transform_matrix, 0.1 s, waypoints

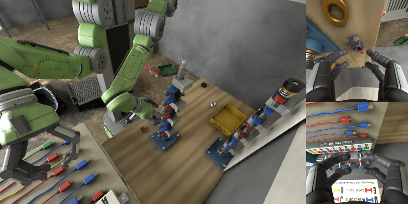R 413 -469 949, 67 -9 -74, 13 99 1, 27, tips 19 -22 130, 18 21 130, -18 21 131, -18 -21 131. L 349 -91 759, 15 65 -74, -97 22 0, 44, tips 18 30 146, 18 -30 147, -18 -30 147, -18 30 146. Base. Camera 607 -392 1285, -46 48 -75, 68 73 5
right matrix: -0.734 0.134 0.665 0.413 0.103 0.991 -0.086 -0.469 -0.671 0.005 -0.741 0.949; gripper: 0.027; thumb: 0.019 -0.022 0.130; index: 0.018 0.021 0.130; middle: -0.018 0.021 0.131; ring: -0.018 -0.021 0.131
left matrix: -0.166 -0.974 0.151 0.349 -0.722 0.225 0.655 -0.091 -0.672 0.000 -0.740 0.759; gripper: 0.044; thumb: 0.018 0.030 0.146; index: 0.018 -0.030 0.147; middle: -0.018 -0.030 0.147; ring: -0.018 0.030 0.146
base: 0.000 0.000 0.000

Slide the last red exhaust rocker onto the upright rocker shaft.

right matrix: -0.733 0.135 0.667 0.414 0.097 0.991 -0.093 -0.469 -0.673 -0.003 -0.740 0.949; gripper: 0.028; thumb: 0.019 -0.022 0.131; middle: -0.018 0.022 0.130; ring: -0.018 -0.022 0.130
left matrix: -0.171 -0.974 0.146 0.349 -0.723 0.225 0.653 -0.092 -0.669 0.006 -0.743 0.747; gripper: 0.023; thumb: 0.018 0.019 0.146; index: 0.018 -0.018 0.147; middle: -0.018 -0.018 0.147; ring: -0.018 0.018 0.146
